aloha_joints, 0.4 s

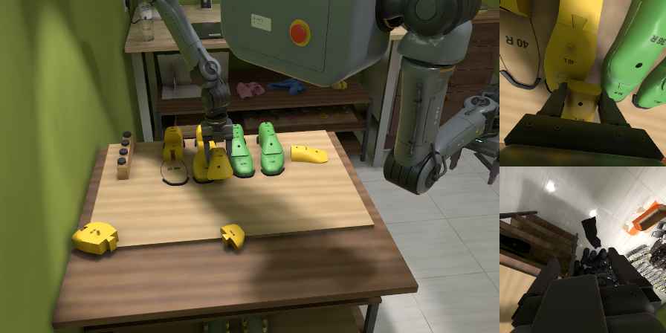R joints -1 0 4 101 1 -100 -5, 425 -276 162, 0 0 -100, 0 -100 0, 94. L joints 14 80 -93 117 -13 -35 -28, 96 385 81, 0 0 -100, 80 -60 0, 57. Torso joints 638. Base. Camera -768 -568 892, 61 57 -55, 68 -73 -1
[0.241, 1.400, -1.628, 2.037, -0.230, -0.618, -0.494, 0.61, -0.020, 0.001, 0.073, 1.757, 0.019, -1.737, -0.091, 1.00, 0.638, 0.000, 0.000, 0.000]

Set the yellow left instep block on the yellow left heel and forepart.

[0.314, 1.536, -1.539, 1.927, -0.380, -0.355, -0.490, 0.50, -0.020, 0.002, 0.073, 1.758, 0.019, -1.738, -0.091, 1.00, 0.639, 0.000, 0.000, 0.000]
